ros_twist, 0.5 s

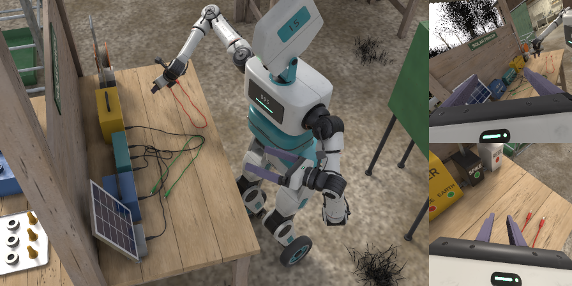R 303 -593 90, 14 -57 -81, -97 -23 0, 34. L 377 236 423, 38 -92 -11, -89 -33 -32, 128. Base. Camera 1057 928 1592, -39 -54 -75, -81 59 0

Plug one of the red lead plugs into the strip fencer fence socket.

right_twist: {linear: {x: -0.171, y: -0.111, z: -0.049}, angular: {x: 0.01, y: -0.01, z: -0.67}}
right_gripper: {position: 0.034}
left_twist: {linear: {x: 0.000, y: 0.000, z: 0.000}, angular: {x: 0.00, y: 0.00, z: 0.00}}
left_gripper: {position: 0.128}
cmd_vel: {linear: {x: 0.000, y: 0.000}, angular: {z: 0.000}}
